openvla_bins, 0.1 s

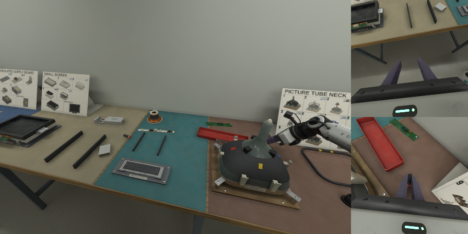R 472 138 728, -29 41 86, 86 -27 42, 13. L -711 249 362, 14 37 92, 97 14 -20, 58. Base. Camera 529, 0 -84 -54

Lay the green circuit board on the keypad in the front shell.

130 123 121 128 128 128 14 126 133 120 128 128 128 115 128 128 128
